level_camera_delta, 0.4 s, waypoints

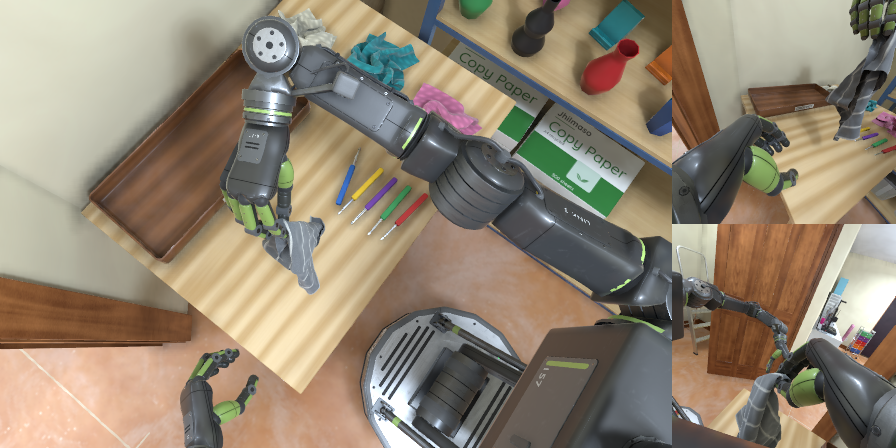R -69 600 154, 17 86 -48, -43 -38 -82, 0, tips 15 44 122, 22 56 125, 4 54 124, -12 51 122, -28 53 109. L -148 783 -42, 48 71 51, 68 7 -73, 35, tips 15 -22 124, 21 -72 125, 4 -72 125, -13 -72 122, -28 -75 109. Base. Camera 933, 1 97 25, 100 -1 0

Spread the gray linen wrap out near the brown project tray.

R499498500500500500500t502507497i499493498m500499500r500500500l500501500 L501501502501499499501t500500500i500500500m500500500r500501500l500500500 B500500500
